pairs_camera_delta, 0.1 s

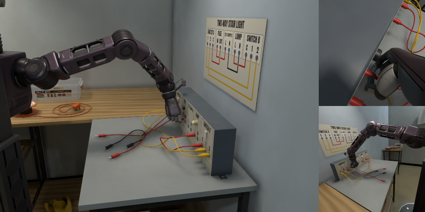R 88 64 1204, 21 69 69, 16 68 -72, 1, tips 14 29 90, 15 48 92, 6 38 53, -9 36 47, -18 35 42. Base. Camera 1309, 0 -95 -32

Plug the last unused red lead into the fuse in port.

position x=-1 y=+1 z=+0 rotation rx=+0.0 ry=+0.0 rz=+0.1 grip=+3 thumb thumb_x=+0 thumb_y=-3 thumb_z=+0 index index_x=-1 index_y=+3 index_z=+0 middle middle_x=+0 middle_y=+0 middle_z=+0 ring ring_x=+0 ring_y=+0 ring_z=+0 little little_x=+0 little_y=+0 little_z=+0 | base forward=+0 left=+0 turn_left=+0.0
